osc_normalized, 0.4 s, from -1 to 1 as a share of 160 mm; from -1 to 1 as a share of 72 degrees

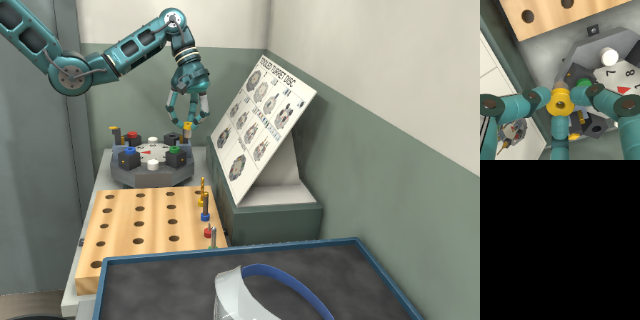R 526 171 1055, -6 6 -100, -80 60 8, 23, tips 0 -19 152, 17 10 152, -17 10 152. Base. Camera 636 -767 1387, 3 91 -42, 100 0 6

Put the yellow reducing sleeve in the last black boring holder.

[-0.252, 0.659, -0.009, -0.031, -0.023, 0.013, 0.89, 0.000, 0.000, 0.000, 0.000, 0.000, 0.000, 0.000, 0.000, 0.000, 0.000, 0.000, 0.000]
